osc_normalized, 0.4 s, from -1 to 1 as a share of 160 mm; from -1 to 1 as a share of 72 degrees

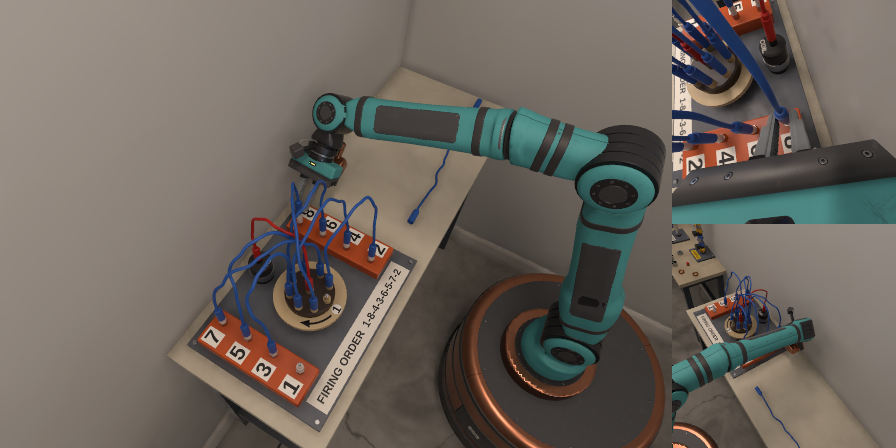R 797 -87 111, 26 59 -77, 91 -41 0, 16. Camera 625 523 1014, 8 -53 -84, -98 -17 2

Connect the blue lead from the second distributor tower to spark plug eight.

[0.001, 0.004, -0.056, 0.000, 0.000, 0.000, 1.00]
